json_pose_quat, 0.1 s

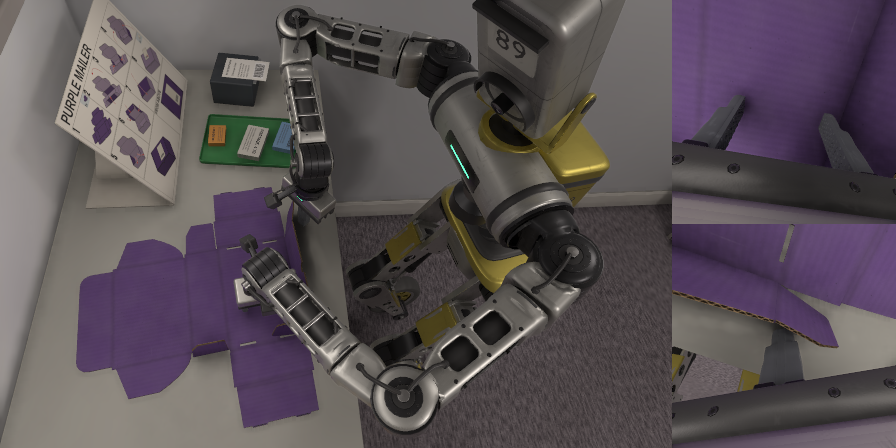R 342 -125 36, 6 -6 -100, 50 -86 8, 0. L 458 40 16, -1 -18 -98, -100 4 0, 80. Base. Camera 495 419 892, -21 -50 -84, -96 27 8
{"right": {"position": [0.342, -0.125, 0.036], "rotation": [0.035, 0.965, 0.260, 0.019], "gripper": 0.000}, "left": {"position": [0.458, 0.040, 0.016], "rotation": [0.063, 0.691, -0.717, 0.061], "gripper": 0.080}, "base": [0.000, 0.000, 0.000]}

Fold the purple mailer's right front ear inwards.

{"right": {"position": [0.364, -0.145, 0.024], "rotation": [0.033, 0.980, 0.193, 0.043]}, "left": {"position": [0.458, 0.041, 0.001], "rotation": [0.062, 0.692, -0.716, 0.062]}}
